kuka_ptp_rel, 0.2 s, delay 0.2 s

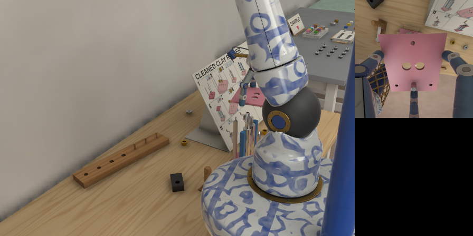R joints 15 23 -61 123 28 49 25, 203 -335 268, 1 0 -100, -48 -88 0, 121, tips 0 -72 147, 61 34 148, -55 33 149. Torso joints 586. Base. Camera -45 716 785, 39 -78 -48, -90 -42 -5

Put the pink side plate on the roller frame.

PTP_REL {A1 1.40, A2 1.52, A3 2.16, A4 1.05, A5 2.52, A6 -1.73, A7 -0.36}
GRIP(106.0)
SET_thumb({thumb_x 0.0, thumb_y 0.9, thumb_z 0.0})
